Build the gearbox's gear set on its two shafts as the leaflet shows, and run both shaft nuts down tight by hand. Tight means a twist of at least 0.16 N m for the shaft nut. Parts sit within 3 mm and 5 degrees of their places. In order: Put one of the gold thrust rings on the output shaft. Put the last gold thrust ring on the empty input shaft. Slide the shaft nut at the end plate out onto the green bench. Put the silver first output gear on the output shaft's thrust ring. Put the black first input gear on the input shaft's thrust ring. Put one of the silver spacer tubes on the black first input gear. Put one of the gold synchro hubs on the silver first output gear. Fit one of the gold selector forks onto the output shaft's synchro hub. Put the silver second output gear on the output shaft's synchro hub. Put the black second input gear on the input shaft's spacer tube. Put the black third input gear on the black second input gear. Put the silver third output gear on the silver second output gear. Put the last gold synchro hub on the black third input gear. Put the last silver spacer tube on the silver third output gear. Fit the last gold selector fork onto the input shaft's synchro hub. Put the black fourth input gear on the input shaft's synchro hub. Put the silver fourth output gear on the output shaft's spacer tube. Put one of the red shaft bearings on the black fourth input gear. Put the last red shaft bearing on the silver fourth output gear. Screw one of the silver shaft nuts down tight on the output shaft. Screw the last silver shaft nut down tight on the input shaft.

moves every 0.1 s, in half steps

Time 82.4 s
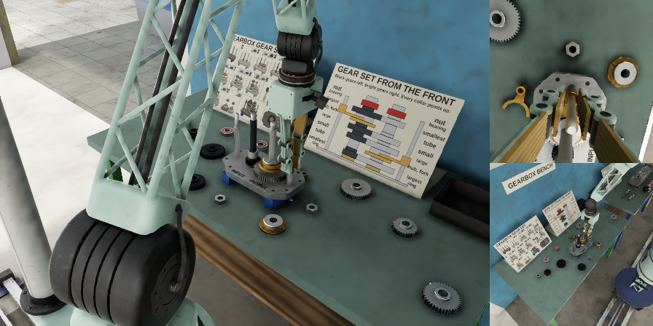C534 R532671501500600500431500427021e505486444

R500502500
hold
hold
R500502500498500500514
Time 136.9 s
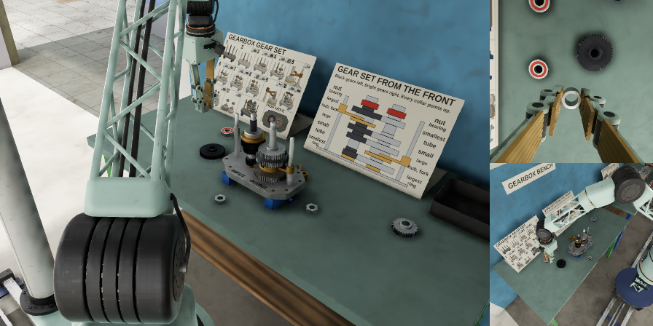C534 R468665583500600503432502427028e466516482

R561442420
R559440420
R559440420
R559442420
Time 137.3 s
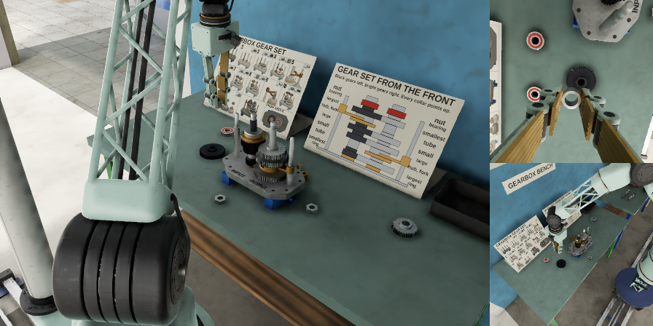C534 R480652566500600503432502427028e472500468

R561442420
R561444420
R563446420
R563454418
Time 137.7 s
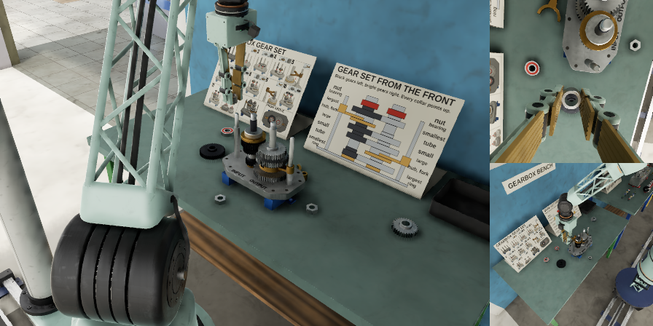C534 R493641549500600503432502427028e478487452

R566462413
R568472411
R568482409
R566492411
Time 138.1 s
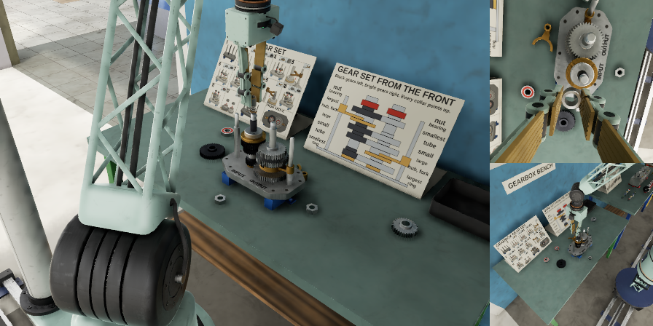C534 R507635530499600502432501427028e485477438

R563498418
R553504430
R542506445
R528508464
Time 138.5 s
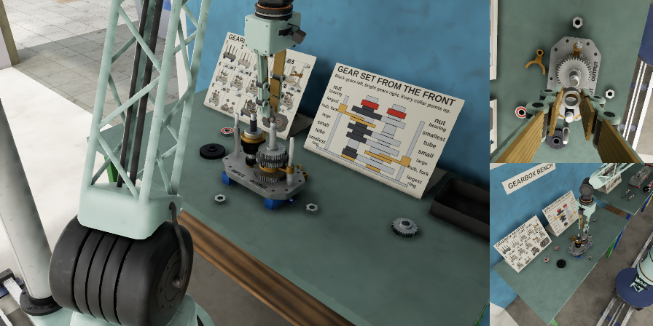C534 R518635515499600502432501427028e489473429

R517508481
R508506493
hold
hold
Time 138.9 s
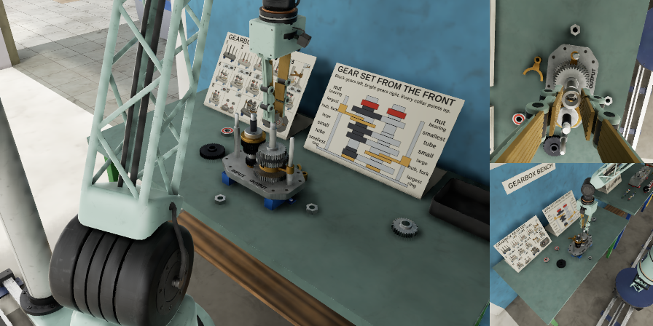C534 R520636512500600500432500427028e490473429

R500500500
R500502500
R500514500
R502526500
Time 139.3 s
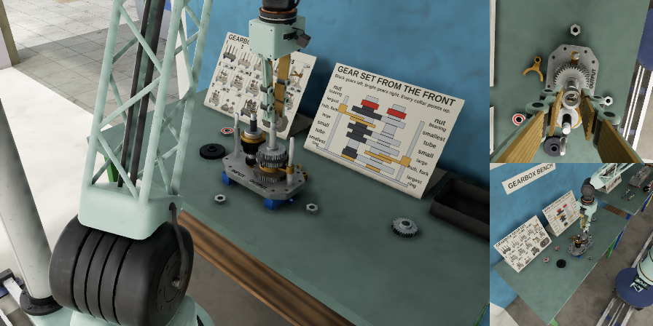C534 R520637512500600500432500427028e491473430

R502534500
R500534500
R500542500
R500548502
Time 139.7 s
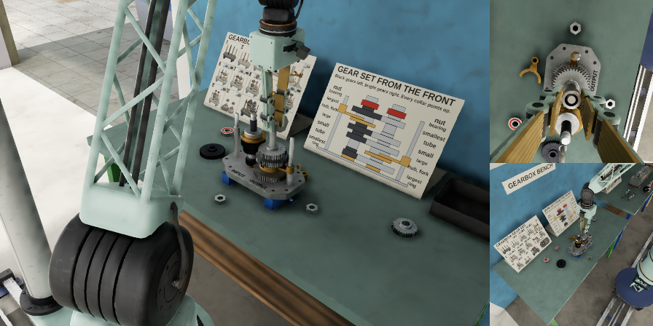C534 R520645512500600500432500427028e492476435

R500554500
R500554500
R500542500
R500526500
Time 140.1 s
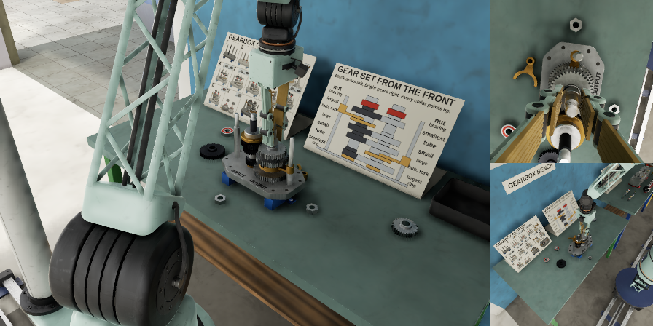C534 R520656512500600499432499427028e495481441

R500510500
hold
R500500500
hold
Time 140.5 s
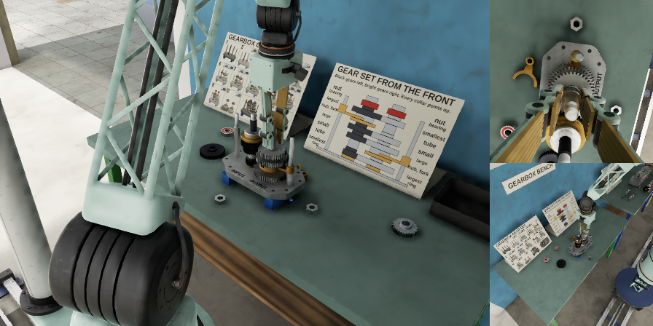C534 R520657512500600500432500427028e495482442

R500500500500500500514
hold
hold
hold
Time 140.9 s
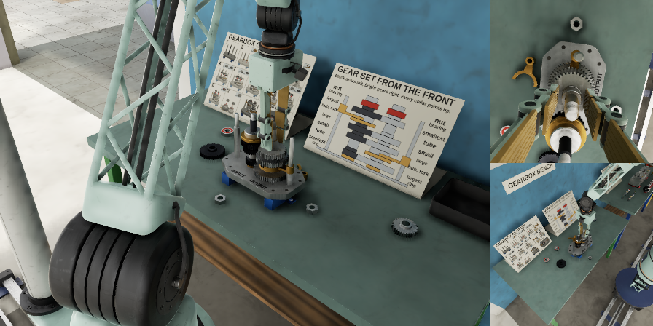C534 R520657512500600500432500427042e495482442

hold
hold
R500480500500492500500
R502458500500484500500
R502428500500472500500
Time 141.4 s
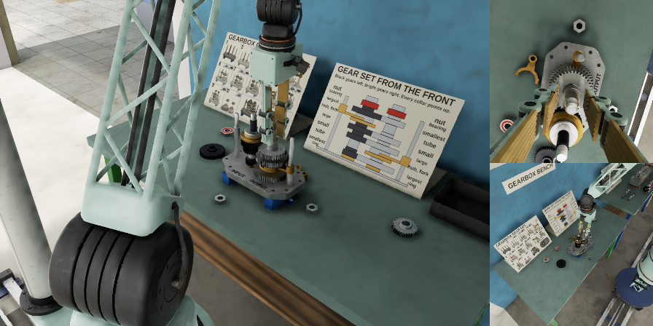C534 R520651512500600500438500422042e494480439

R508416505500464500500
R527420518500456500500
R550442529498452500500
R575482545498452500500
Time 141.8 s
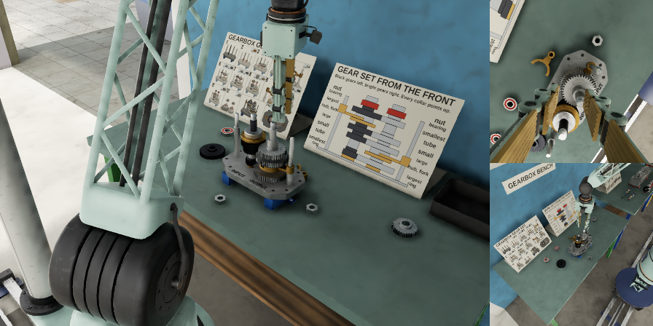C534 R527636517500600501467501406042e493475432

R586516550498456500500
R586548550498454500500
R573572541500452500500
R552590529502450498500
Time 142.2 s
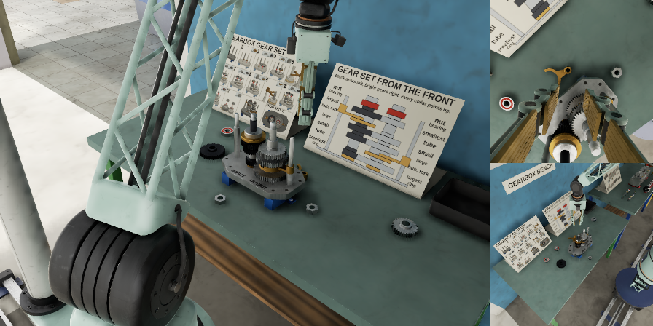C534 R543647526498600499501499400042e505486443

R531604516504452498500
R513612507504454496500
R504614502504456496500
R500610500504458498500
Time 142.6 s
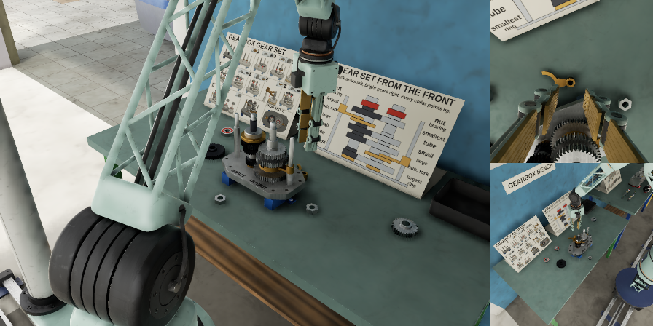C534 R546670527499600499534499406042e512497454

R500600500504462498500
R500584500504468498500
R498566500502476498500
R498544498502484500500
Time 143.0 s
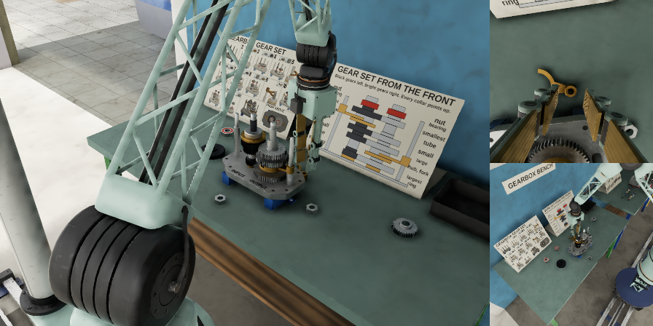C534 R546686527500600499553499415042e515507463

R500528500502490500500
hold
R500504500
hold
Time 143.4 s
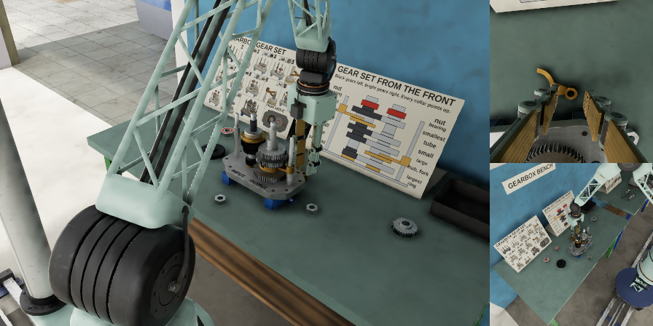C534 R546688527500600500556500417042e516509464

hold
R500520500
R500536500
R500538502
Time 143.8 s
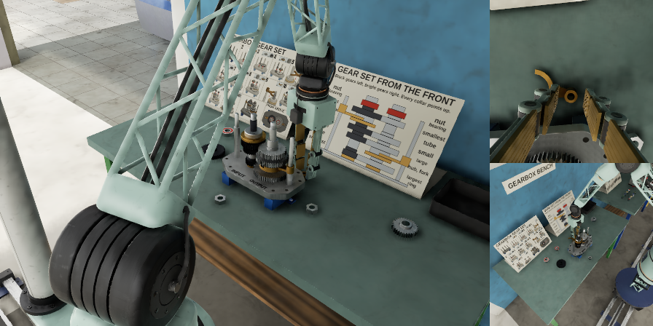C534 R546693527500600500555500417042e517511466

R498524500
R500512500
hold
hold
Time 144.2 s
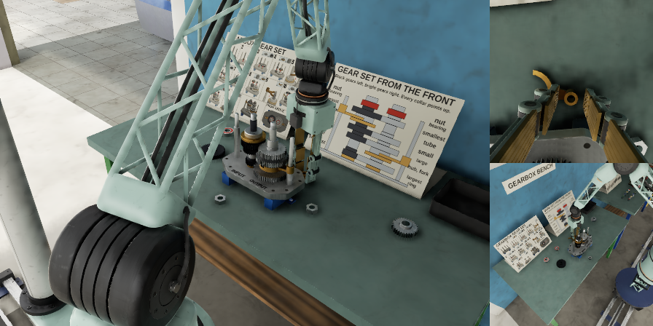C534 R546695527500600500556500417042e518513467

R500500500500500500468
hold
hold
hold
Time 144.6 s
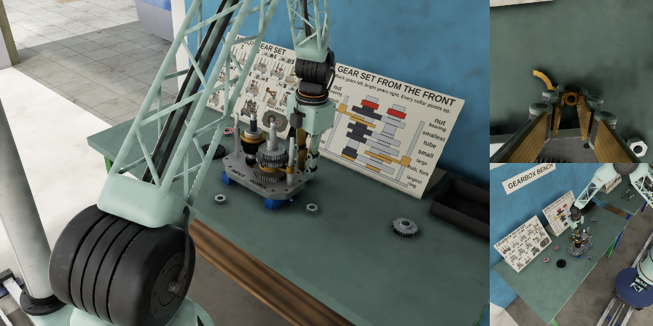C534 R546695527500600500556500417021e518513467

hold
hold
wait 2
R500480500
R498456500
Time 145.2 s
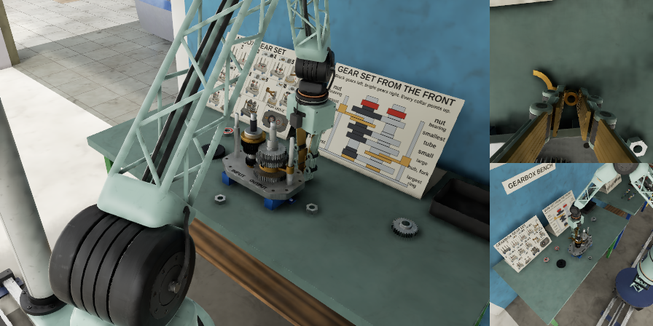C534 R546694527500600500555500417021e518513467

R496426500500506500500
R492408501500516500500
R482396501498532500500
R474396504498548500500
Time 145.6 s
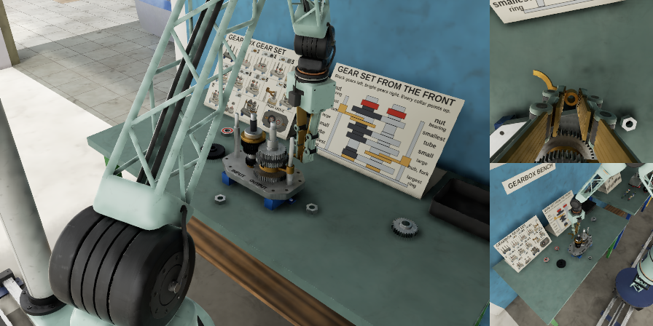C534 R544676527500600501545501411021e512501458

R468406506498560500500
R466418506498566502500
R462430507498568502500
R462438507498568502500
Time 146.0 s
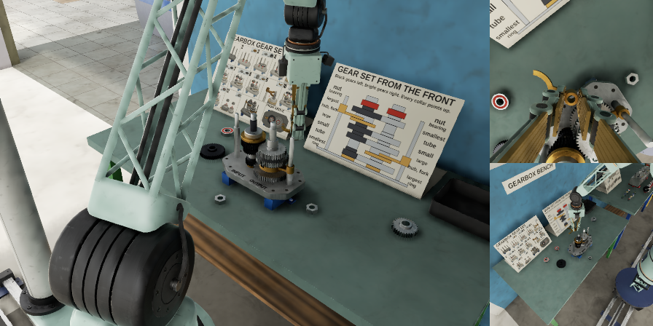C534 R537658529501600501500501400021e504491450

R464440506500568502500
R464440506500568502500
R462440509500568502500
R462440507498568502500
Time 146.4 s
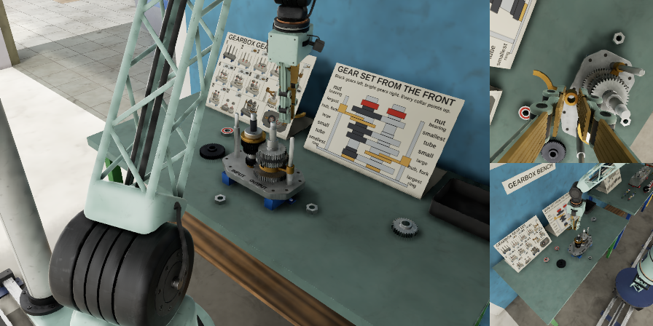C534 R529645530501600501451501413021e497485445

R464440506498568502500
R464440506500568502500
R464442506500568502500
R462442507500568502500
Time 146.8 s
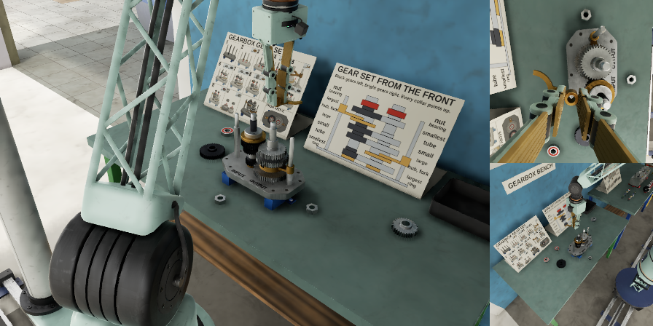C534 R522633531501600501415501447021e491479440

R460444507498568502500
R460448507498568502500
R456470507500568502500
R449498510500568500500
